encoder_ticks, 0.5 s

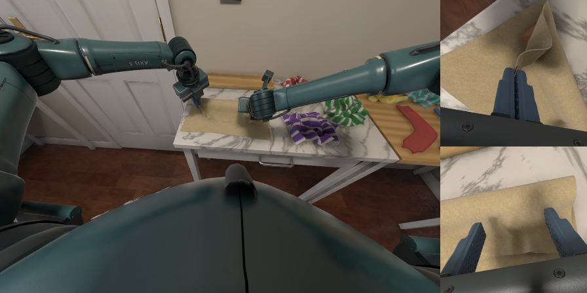R joints 102 21 -122 105 -141 64 -73, 566 -70 916, 76 0 -65, 1 -100 1, 70. L joints 95 32 -103 87 -99 70 -77, 571 145 916, 29 -2 -96, 67 -71 22, 2. Torso joints 370. Base. Head 6 54. Camera 101 7 1288, 58 6 -81, 10 -100 0
3214,2286,656,3244,441,2771,1218,70,3129,2414,878,3043,919,2842,1171,2,370,0,0,2048,2112,2668

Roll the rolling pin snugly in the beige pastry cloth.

3223,2282,647,3244,445,2766,1225,70,3095,2443,889,3036,934,2853,1322,3,370,0,0,2048,2112,2667
